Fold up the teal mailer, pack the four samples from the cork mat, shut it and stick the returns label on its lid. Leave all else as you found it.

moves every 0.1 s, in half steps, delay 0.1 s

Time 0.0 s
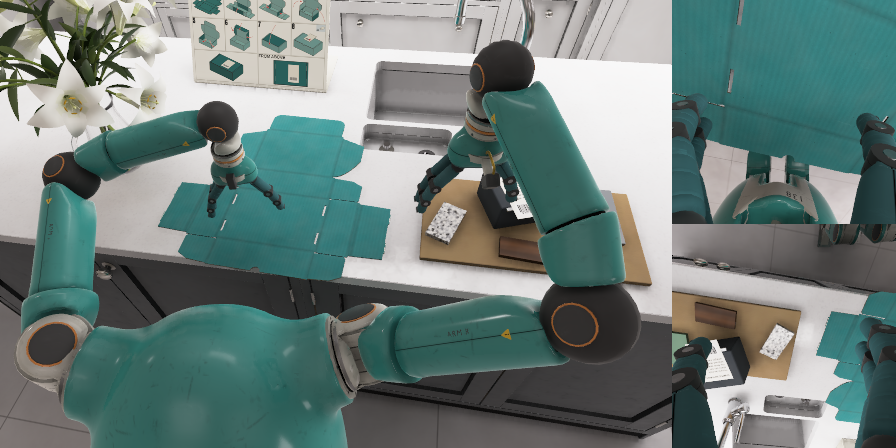C553 R544642368499600500400499496126t500425646i512574647m488574647e560612301 L439686405499600500600501504126t500575645i512426647m488426647e369646393

hold
B496502496
B485508486
B471516473
B459523463
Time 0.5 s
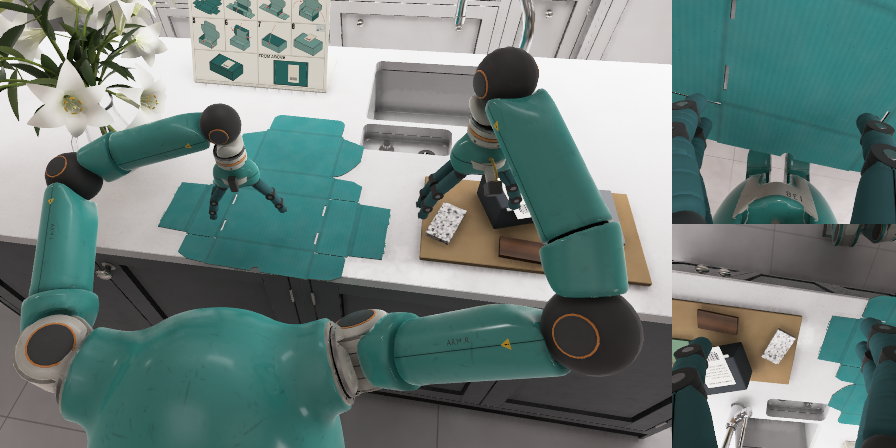C553 R545642359499600499400499500126t500425646i512574647m488574647e557612290 L441686400499600500600501500126t500575645i512426647m488426647e370646389

B454526458
B454526458
B459523462
B469517471
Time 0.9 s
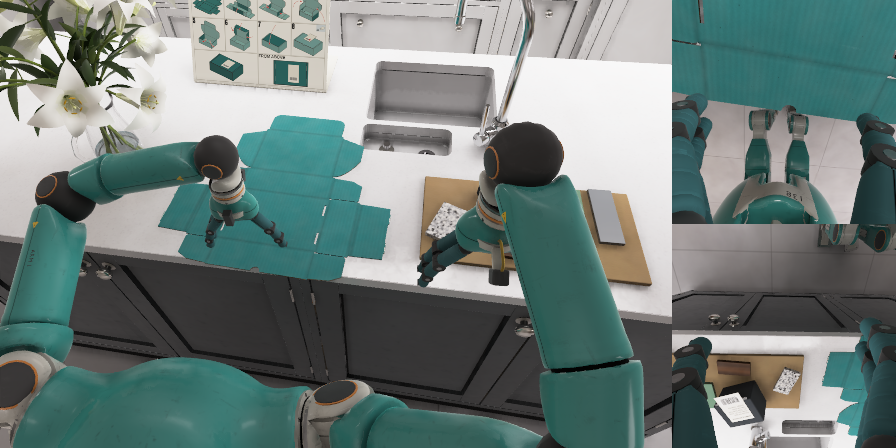C553 R540641324499600500401499513126t500425646i512574647m488574647e544612256 L442685378499600500599501487126t500575645i512426647m488426647e371646378

B484509484
hold
hold
hold
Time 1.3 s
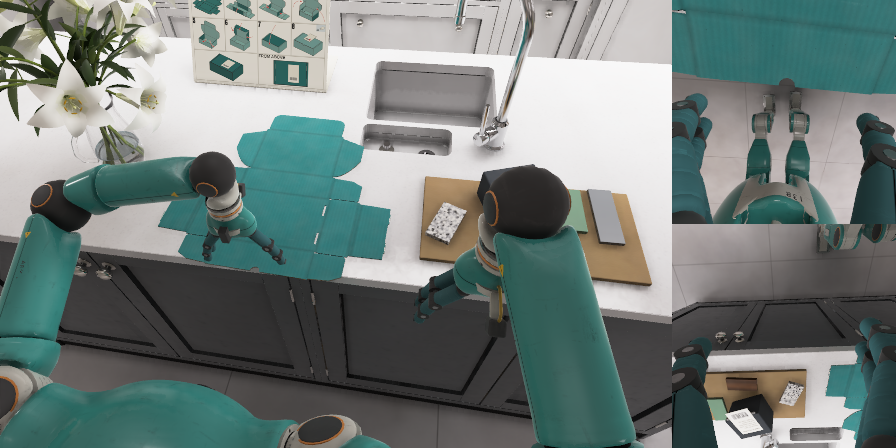C553 R539642318499600500401499516126t500425646i512574647m488574647e541613249 L443686375499600500599501484126t500575645i512426647m488426647e372646376

hold
hold
hold
hold
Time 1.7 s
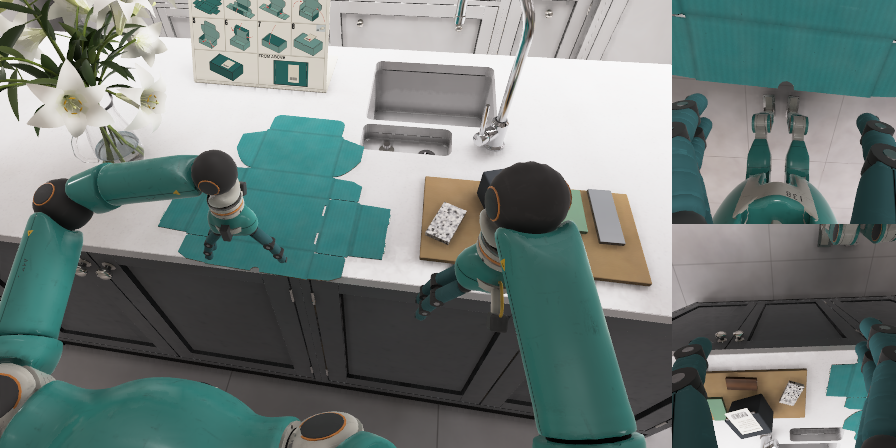C553 R539642318499600500401499515126t500425646i512574647m488574647e541612249 L443685374499600500599501484126t500575645i512426647m488426647e372646376

L500498500
R500488498e489484493 L500488498e502494498
R499472496502500500500e480460489 L500470498502500500500e501480496
R497458496e478444485 L500456500e501464490
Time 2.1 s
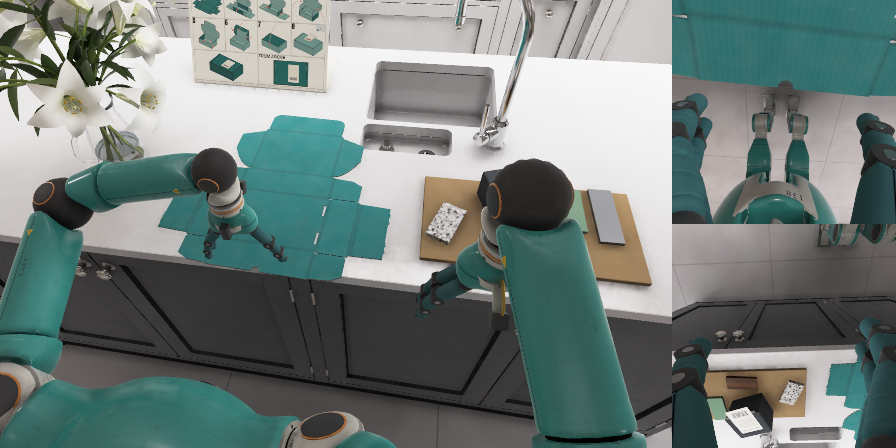C553 R539638317499600500401499516126t500425646i512574647m488574647e539608248 L443682374499600501599501484126t500575645i512426647m488426647e372644375

R497448496502500500500e478438489 L500446500502500500500e500454488
R499448496502500500500e485440490 L500446498e500454486
R499452496e490442489 L500452498e500452484
R500456498e493442491 L500454500502500500500e497450480
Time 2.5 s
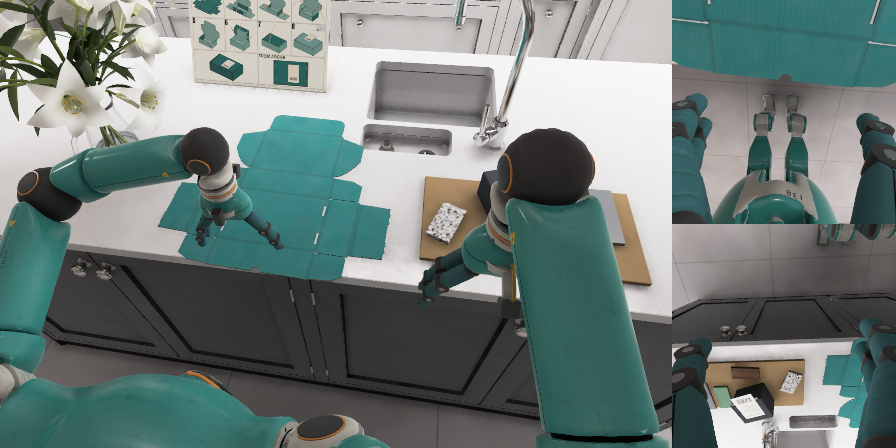C553 R539627316500600502401499516126t500425646i512574647m488574647e535595246 L443670374499600502599501484126t500575645i512426647m488426647e372633372

R500458498e493442491 L500458500e497450478
R500460500e495444493 L500462498e499452476
R500462502e495444495 L500464500e498454472
R501472506e496444499 L500474502498500500500e500460470
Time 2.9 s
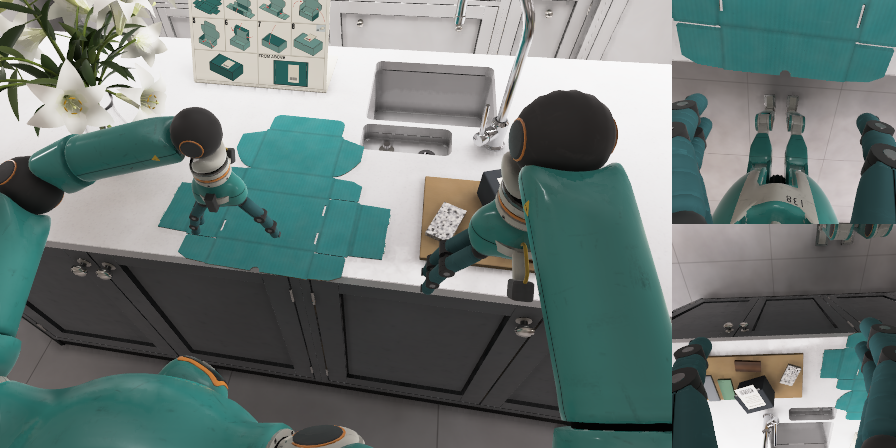C553 R539618316500600502401499516126t500425646i512574647m488574647e534582244 L443661374500600503599501484126t500575645i512426647m488426647e372622367

R501488510498500500500e494450503 L501492504496500501500e500472470
R501502510496500501500e495470509 L501510504496500501500
R501506508
hold
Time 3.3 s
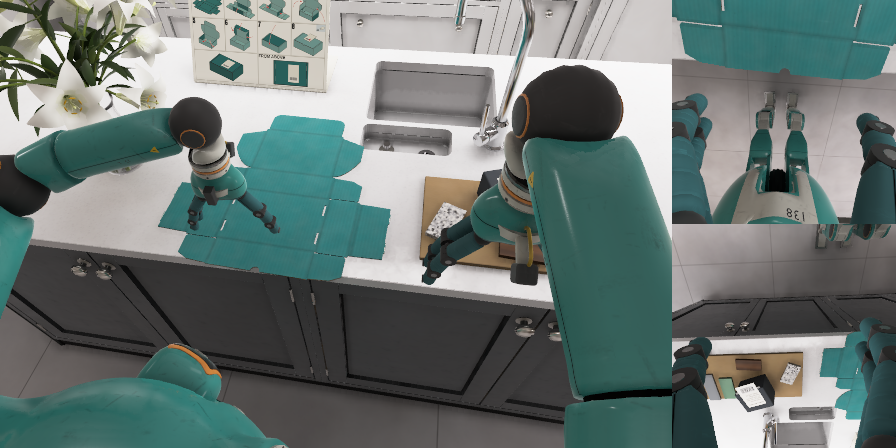C553 R539617318499600499401499516126t500425646i512574647m488574647e533575246 L443662374499600500599501484126t500575645i512426647m488426647e372620363

hold
hold
L500496498500500500500
hold
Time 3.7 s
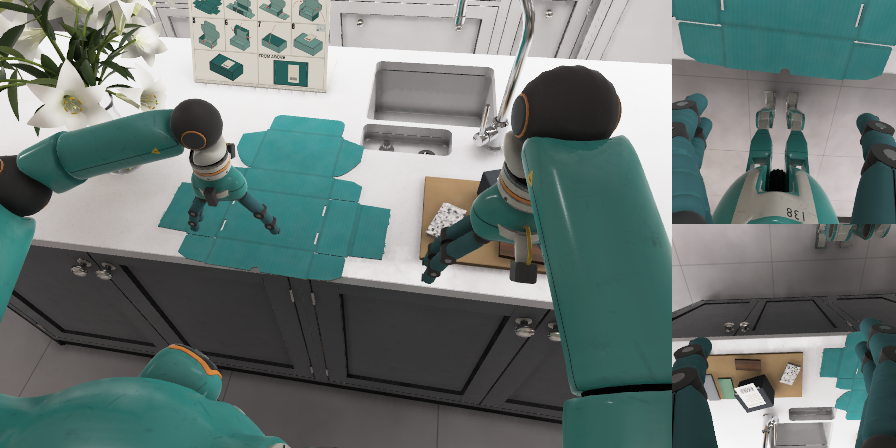C553 R539617318499600500401499516126t500425646i512574647m488574647e533576246 L443661374499600500599501484126t500575645i512426647m488426647e372620363

hold
hold
L500498500
hold
hold
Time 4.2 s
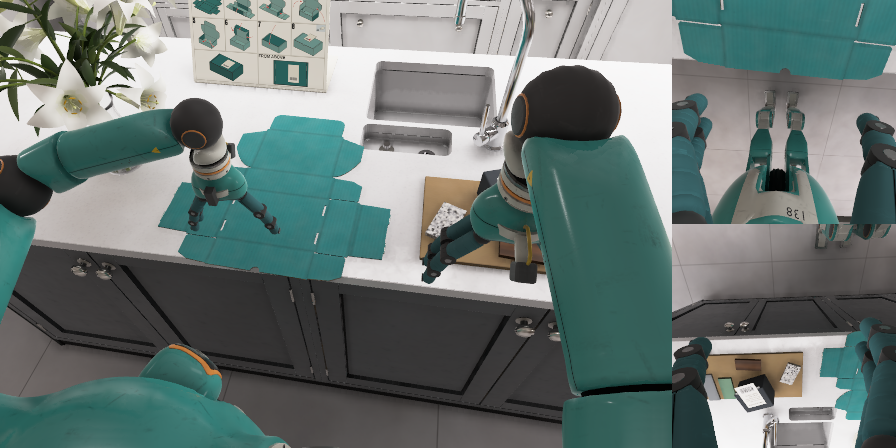C553 R539617318499600500401499516126t500425646i512574647m488574647e533576246 L443661375499600500599501484126t500575645i512426647m488426647e372619363

R504500501502498502500
R513504504504494501500
R523508507508488503500
R532514512511482505500e526522495
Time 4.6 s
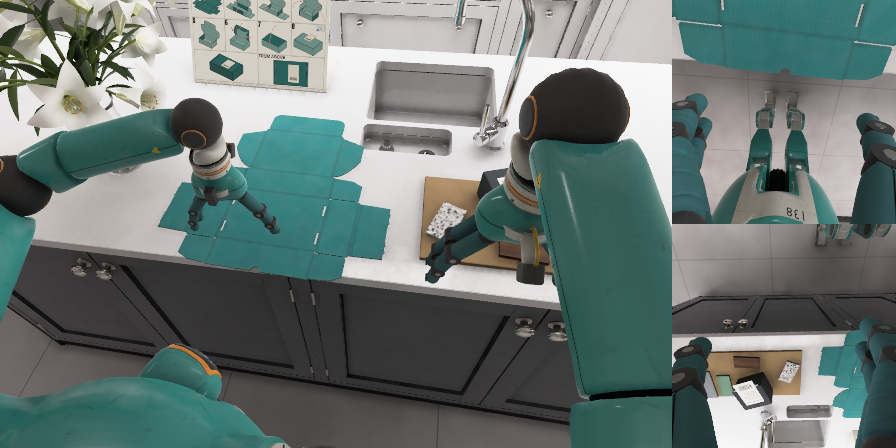C553 R541618319498600503401498511126t500425646i512574647m488574647e536578245 L443661375499600500599501484126t500575645i512426647m488426647e372619363

R541520517515478506500e532528496
R546528524517472506500e542538496
R551534532521466505500e549548502
R554542541523462503500e551556507
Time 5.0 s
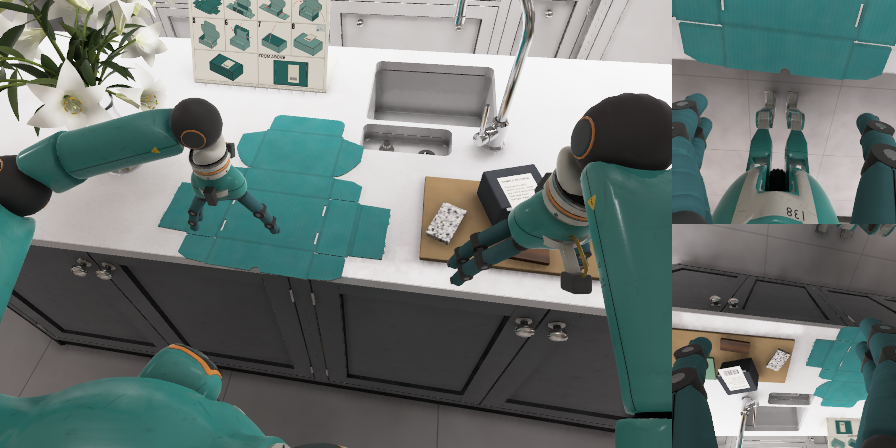C553 R551623325491599515401493489126t500425646i512574647m488574647e544586245 L443660375499600500599501484126t500575645i512426647m488426647e372619363

R553554551524456501500e554562515
R548560560526452499500e554566523
R540568571528448496500e553570533
R528576585527442490500e549572548
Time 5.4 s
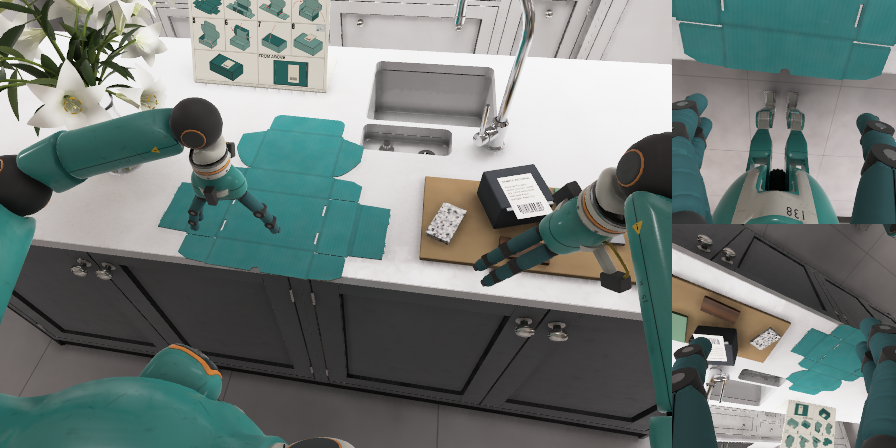C553 R561637338483594529412498453126t500425646i512574647m488574647e557601251 L443661374499600500599501484126t500575645i512426647m488426647e372620363

R513578597528438486500
R498582607528434482500e534570574
R481578616529430478500e523562582
R460570622529428472500e514550589
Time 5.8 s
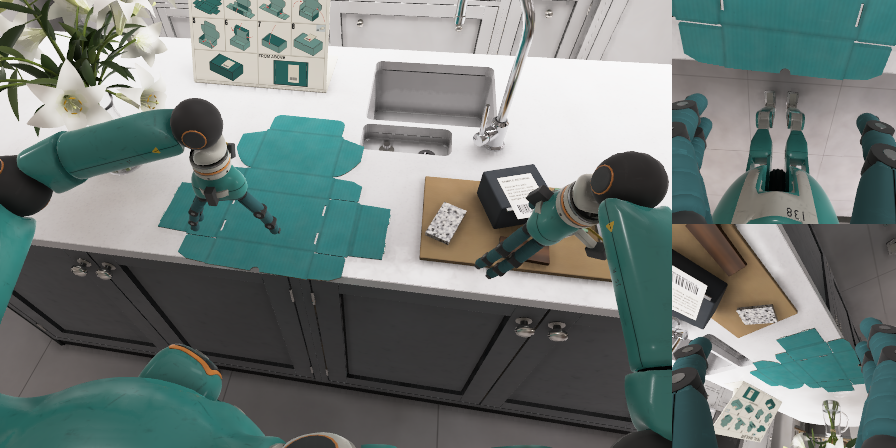C553 R560654361477589538446521418126t500425646i512574647m488574647e564616267 L443661375499600500599501484126t500575645i512426647m488426647e372620363

R442566625528428468500e503546594
R430552622530426466500e492538594
R417552616527426462500e483530599
R408538613529426460500e473516598
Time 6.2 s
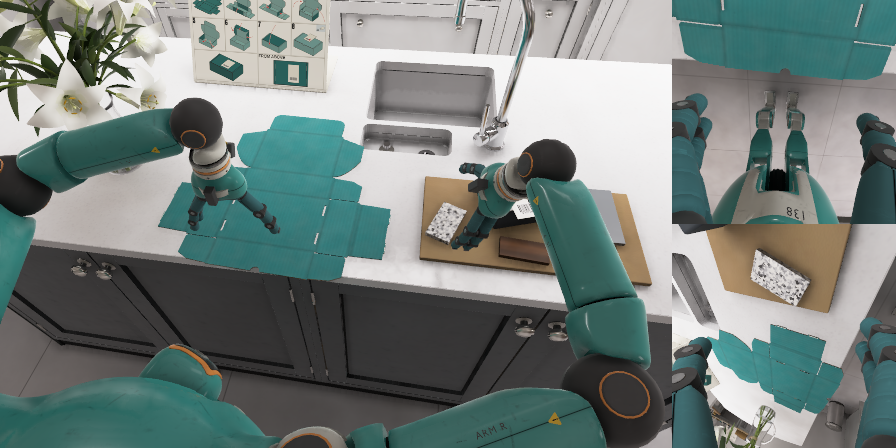C553 R545667388476587543505545411126t500425646i512574647m488574647e562625289 L443661374499600500599501484126t500575645i512426647m488426647e372620363

R401528604529428458500e466508591
R401520592527432458500e461502584
R404512580525438460500e460496576
R408506569523442463500e458492566
